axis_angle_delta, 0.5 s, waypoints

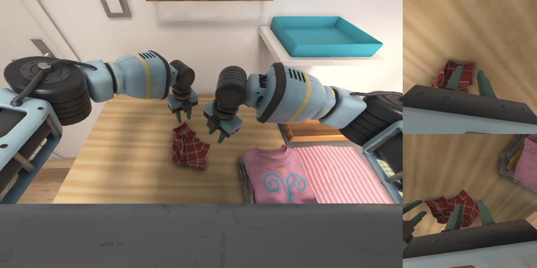R 458 -53 117, 4 8 -100, -76 -64 -8, 35. L 594 76 53, -3 5 -100, 51 -86 -6, 36. Base. Head 0 55. Camera 171 0 534, 57 0 -82, 0 -100 0

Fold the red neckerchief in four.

right position: 0.0 0.0 0.0; rotation: -0.35 -0.22 -0.91 0.2
left position: -1.0 -0.2 -2.8; rotation: -0.82 -0.47 -0.33 6.0
base: 0.0 0.0 0.0
